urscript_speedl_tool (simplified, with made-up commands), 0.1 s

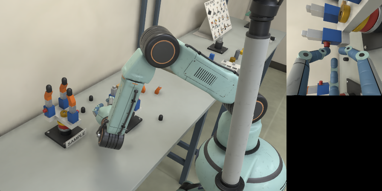R -82 693 907, -17 20 97, -28 93 -24, 23, tips 0 -19 146, 17 10 147, -17 10 146. Base. Camera 1609, 6 57 82, 99 -11 0

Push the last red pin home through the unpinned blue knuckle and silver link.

speedl(in_tool([-0.021, -0.068, -0.053, 0.00, 0.00, 0.00]), a=5)
rq_move(191)
set_thumb([0.000, -0.056, -0.002])
set_index([0.034, 0.020, 0.000])
set_middle([-0.036, 0.020, 0.000])
set_base([0.000, 0.000, 0.00])
